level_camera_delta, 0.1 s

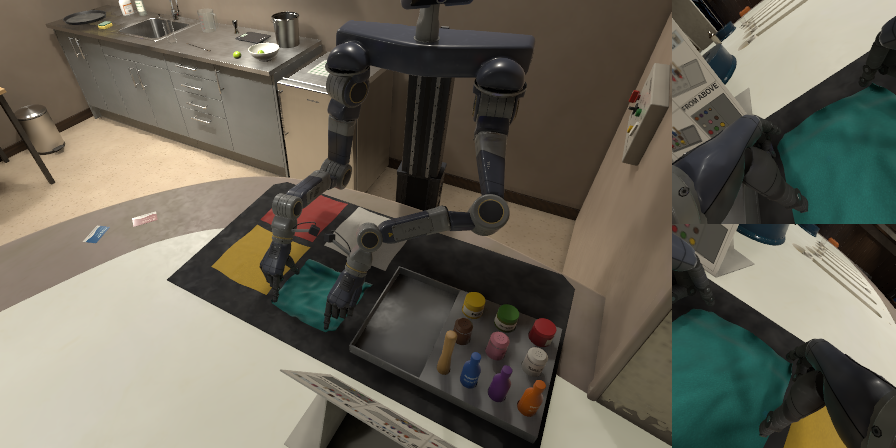R -188 957 797, 11 99 -5, -49 1 -87, 71, tips 15 -13 123, 15 102 125, 6 44 74, -10 40 66, -21 39 60. L -36 957 701, -9 99 7, 51 -1 86, 72, tips 15 12 123, 15 -105 124, 6 -44 74, -10 -40 66, -21 -39 59. Base. Camera 989, -3 67 74, 100 4 0

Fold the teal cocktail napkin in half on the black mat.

R500500500500500500498t500503501i500499500m500500500r500500500l500500500 L500501500500500500497t500495501i500502501m500501500r500500500l500500500 B500500500
